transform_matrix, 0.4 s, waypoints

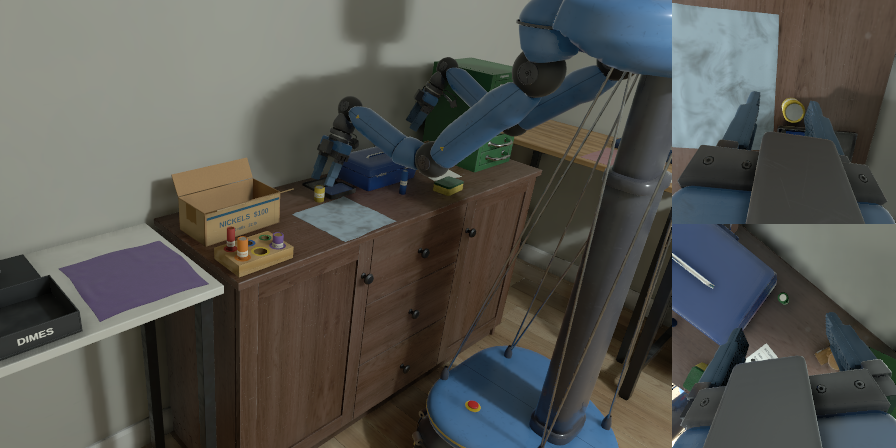R 716 -167 965, 29 32 -90, 74 -67 0, 94. L 633 333 882, 2 39 -92, 100 -6 0, 55. Base. Camera -543 1422 1511, 64 -63 -44, -67 -73 7
right matrix: 0.605 0.742 0.289 0.716 0.670 -0.671 0.318 -0.167 0.429 0.001 -0.903 0.965; gripper: 0.094
left matrix: 0.055 0.998 0.021 0.633 0.918 -0.059 0.393 0.333 0.393 -0.002 -0.919 0.882; gripper: 0.055
base: 0.000 0.000 0.000

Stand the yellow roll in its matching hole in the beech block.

right matrix: 0.605 0.742 0.289 0.716 0.670 -0.670 0.318 -0.167 0.430 0.001 -0.903 0.965
left matrix: 0.001 1.000 0.000 0.651 0.920 -0.001 0.391 0.310 0.391 -0.001 -0.920 0.880
